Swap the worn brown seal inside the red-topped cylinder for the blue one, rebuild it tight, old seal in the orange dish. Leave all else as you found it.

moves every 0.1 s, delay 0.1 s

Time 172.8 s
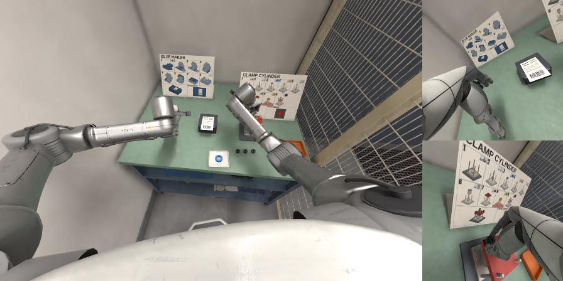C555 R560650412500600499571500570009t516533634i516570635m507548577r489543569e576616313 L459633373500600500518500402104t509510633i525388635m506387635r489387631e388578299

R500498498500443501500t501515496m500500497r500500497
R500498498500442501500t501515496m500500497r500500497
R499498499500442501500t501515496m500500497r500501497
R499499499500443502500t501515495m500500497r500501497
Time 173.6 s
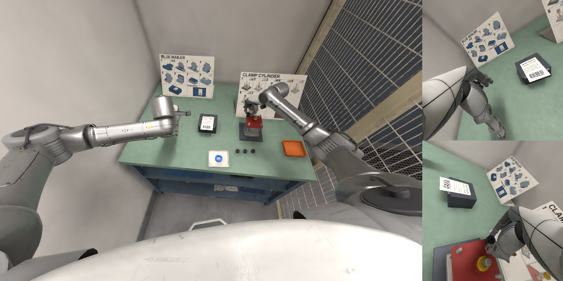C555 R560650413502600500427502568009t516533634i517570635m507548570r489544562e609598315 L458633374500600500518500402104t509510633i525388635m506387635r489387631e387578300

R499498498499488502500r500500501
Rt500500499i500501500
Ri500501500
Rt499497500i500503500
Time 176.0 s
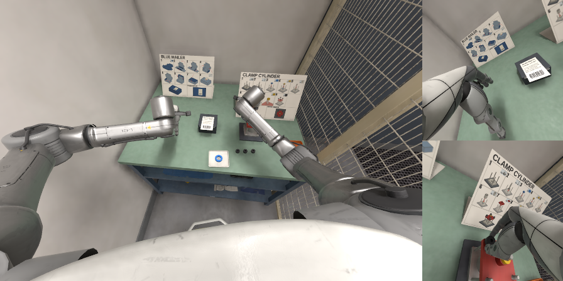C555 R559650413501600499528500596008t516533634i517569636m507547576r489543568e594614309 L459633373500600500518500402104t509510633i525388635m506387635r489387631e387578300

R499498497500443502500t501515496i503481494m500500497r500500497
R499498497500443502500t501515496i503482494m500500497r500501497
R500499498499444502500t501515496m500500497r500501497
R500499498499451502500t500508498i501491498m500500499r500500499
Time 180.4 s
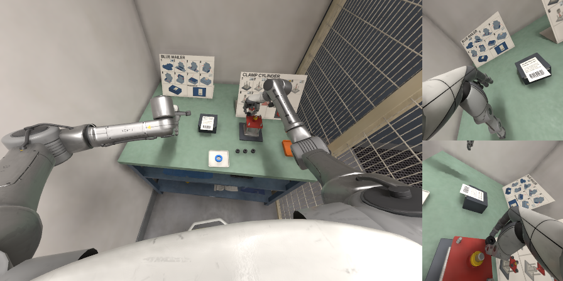C555 R560649412499600500413499550010t516533634i517569635m507548568r488547560e591608316 L459633374500600500518500402104t509510633i525388635m506387635r489387631e387577300

Rt501514496i502487496
Rt500508498i501492498
Rt500507499i501494499
R500494499t500507498m500500501r500499501
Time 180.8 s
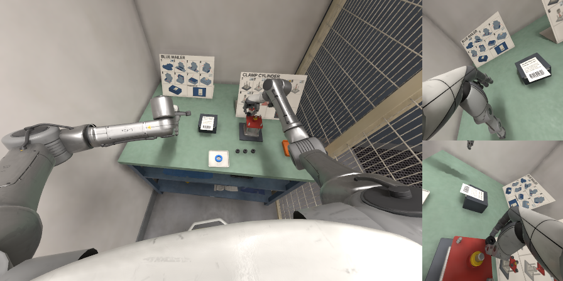C555 R559650412500600500413500550010t516532634i517569635m507548568r488547560e590609316 L459633373500600500518500402104t509510633i525388635m506387635r489387631e387578300

R500486499t500507498i501493498
R500479496500501500500t500507498
R501475493500503500500
R504475485500505500500
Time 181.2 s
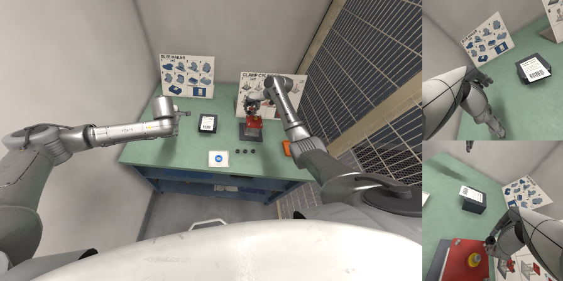C555 R560645412500600500413500550011t516532634i517570635m507548568r488546561e591608316 L459633373500600500518500402104t509510633i525388635m506387635r489387631e387578299

R507476476500507500500t500509498i501491498
R511482467500511500500t500511497i501489497
R513487460500514500500t501512497i502487497
R515495456499517500500t501514497i502486496m500500499r500501499e507525462
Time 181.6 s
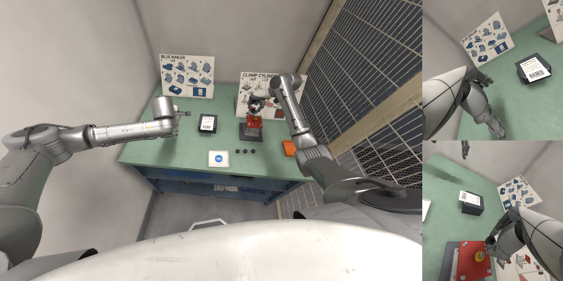C555 R563635403500600501420500560010t516532634i517569635m507548568r488546561e597613309 L459633373500600500518500402104t509510633i525388635m506387635r489387631e387578300

R514502457499518500500t501515496i502484495
R512509459499518500500t501516495
R512514463499518500500t501516495
R511520466499518500500t501516495i503484495
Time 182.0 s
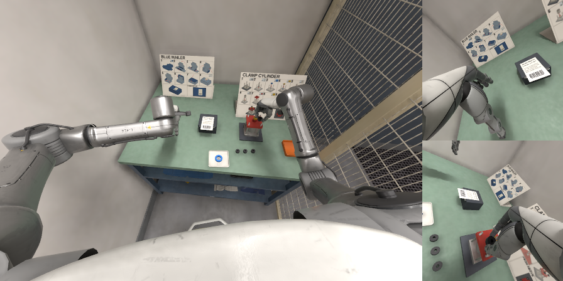C555 R569636386500600501437500578010t516533634i516569635m507548567r488547560e600624291 L459633374500600500518500402104t509510633i525388635m506387635r489387631e387578300

R510524469499519500500t501516495
R508528472500519500500t501516495
R507533475500518500500t501516495
R506538479500518499500t501515495e474517466
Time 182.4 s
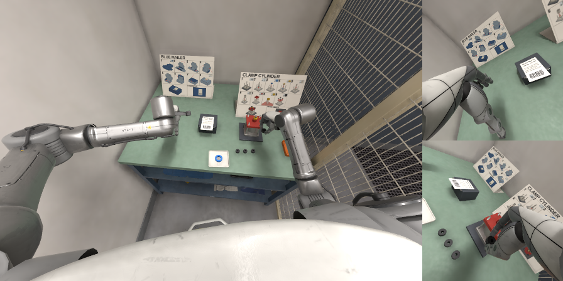C555 R574646374499600500461500592009t516533634i517569635m507548567r488547560e596633273 L459634374500600500518500402104t509510633i525388635m506387635r489387631e387578300

R505543482499518499500t501515495
R503546485500517499500t501515495
R502547489500514499500t501515496
R501542493500511499500t501515496e492504484
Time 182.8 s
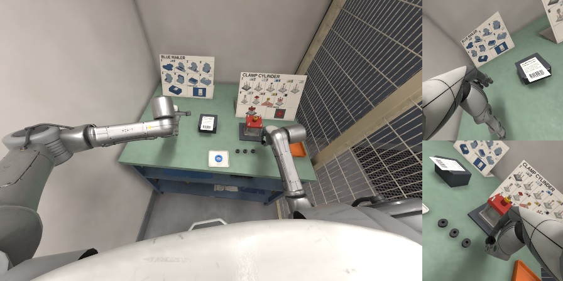C555 R577663366499600500486500599009t516533634i517569635m507548567r488547560e586639259 L459634374500600500518500402104t509510633i525388635m506387635r489387631e387578300

R501533496500507499500t501515496e502501491
R501524498t501516495
R500516499501501500500t501513496i502486495
R499509499t501511497i501488496
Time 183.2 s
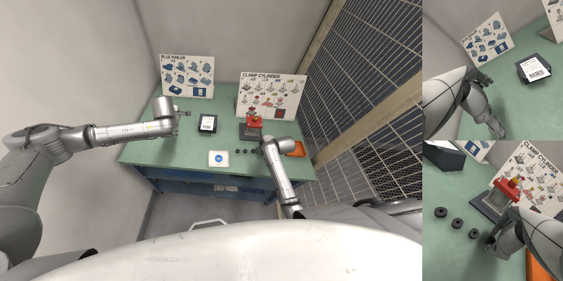C555 R577678365500600499497501600009t516533634i517569635m507548567r488547560e584640254 L459633374500600500518500402104t509510633i525388635m506387635r489387631e387578300

Rt500506498i500493498
Rt500507498i500494498m500500501
Rt501508498r500499501
Rt500508499
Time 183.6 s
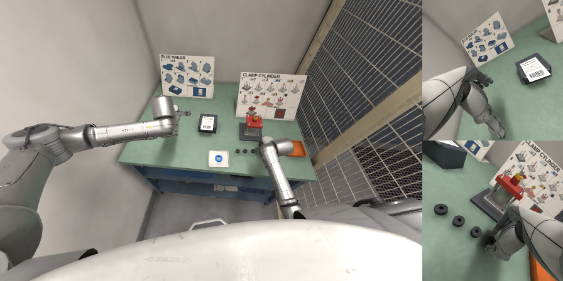C555 R577680365500600500498500600011t515532634i516569635m507548568r488547560e583640253 L459633374500600500518500402104t509510633i525388635m506387635r489387631e388578300

hold
hold
hold
hold
